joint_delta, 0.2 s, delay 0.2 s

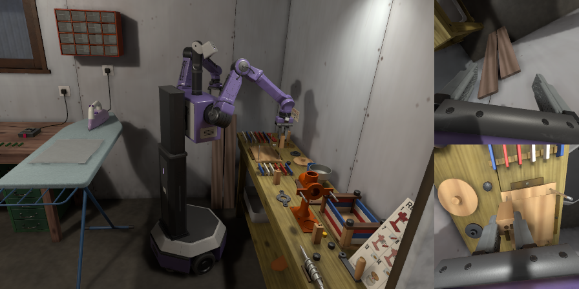R joints 155 -12 -19 110 41 -61 -78, 466 -316 167, 0 0 -100, -91 41 0, 26. L joints 169 7 -26 107 18 -71 21, 424 432 243, 0 0 -100, -46 89 0, 94. Torso joints 659. Base. Camera -700 -1513 760, 47 80 -38, 87 -50 4

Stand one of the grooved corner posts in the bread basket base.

R418508510515510617436474
